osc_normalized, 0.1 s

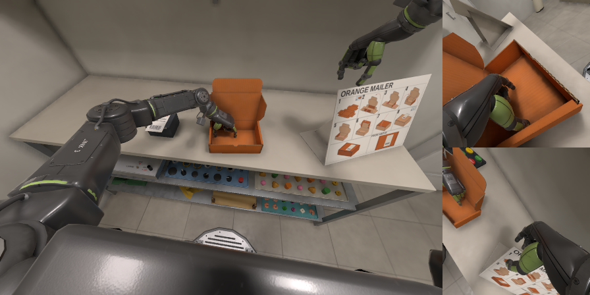R 574 -314 1180, -21 -7 -98, 89 40 -22, 29, tips 15 16 124, 15 77 125, 6 43 74, -10 40 66, -21 39 59. L 559 56 876, 0 0 -100, -8 100 0, 55, tips 16 0 124, 14 -95 125, 6 -44 73, -10 -41 65, -21 -39 59. Base. Head 8 54. Camera 94 9 1413, 59 8 -81, 14 -99 0

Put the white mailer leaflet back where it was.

[0.077, -0.040, -0.014, -0.009, 0.009, -0.006, 0.39, 0.000, 0.000, 0.000, 0.000, 0.000, 0.000, 0.000, 0.000, 0.000, 0.000, 0.000, 0.000, 0.000, 0.000, 0.000, 0.000, 0.000, 0.000, 0.000, 0.000, 0.000, -0.12, 0.000, 0.000, 0.000, 0.000, 0.000, 0.000, 0.000, 0.000, 0.000, 0.000, 0.000, 0.000, 0.000, 0.000, 0.000, 0.000, 0.000, 0.000, 0.000, 0.000]
